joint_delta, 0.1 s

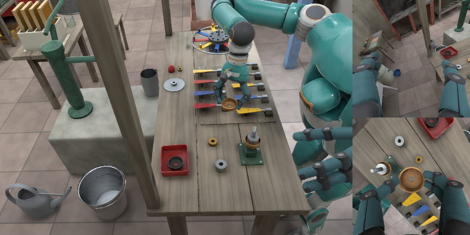R joints 93 65 -57 127 92 -87 136, 402 -116 1014, 18 15 -97, 61 -79 -1, 48, tips 0 -33 145, 12 32 146, -12 32 146. L joints 40 86 26 125 -94 75 -87, 461 300 1268, 84 -33 -42, -50 -77 -39, 126, tips 0 75 145, 12 -74 147, -12 -74 147. Torso joints 458. Camera 715 518 1657, -13 -69 -71, -96 27 -9

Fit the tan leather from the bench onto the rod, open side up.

R529424490512493489538485t500505499i500496499m500496499 L499499501500500500499500
